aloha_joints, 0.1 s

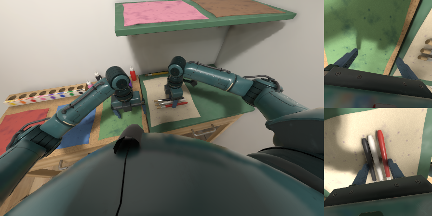R joints 59 37 -68 101 66 -96 -31, 451 -156 816, 1 0 -100, -100 1 -1, 56. L joints 51 20 -60 104 56 -110 68, 412 61 830, 0 0 -100, 0 -100 0, 110. Torso joints 351. Base. Head -13 54. Camera 100 -16 1269, 57 -13 -81, -22 -97 0
[0.892, 0.351, -1.045, 1.810, 0.980, -1.915, 1.181, 1.00, 1.034, 0.646, -1.195, 1.766, 1.155, -1.672, -0.545, 0.51, 0.351, 0.000, 0.000, 0.000, -0.226, 0.945]

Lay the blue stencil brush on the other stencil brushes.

[0.892, 0.351, -1.045, 1.810, 0.980, -1.915, 1.181, 1.00, 1.034, 0.646, -1.195, 1.766, 1.155, -1.672, -0.545, 0.50, 0.351, 0.000, 0.000, 0.000, -0.226, 0.945]
